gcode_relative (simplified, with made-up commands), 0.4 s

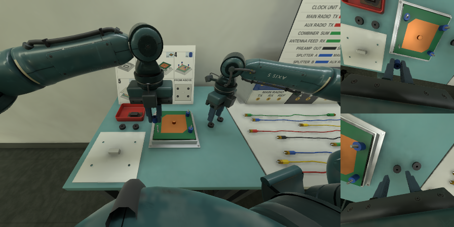R 392 -300 866, -1 0 -100, 36 -93 -1, 44. L 374 -49 939, -1 0 -100, -27 -96 0, 17. Base. Head -16 42. Camera 110 -23 1194, 71 -21 -67, -28 -96 0

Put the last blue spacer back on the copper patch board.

T1 G91 G1 X1.2 Y0.3 Z-1.6
T2 G91 G1 X20.6 Y-5.9 Z-14.5 A0.0 B0.0 C0.0 S12.1
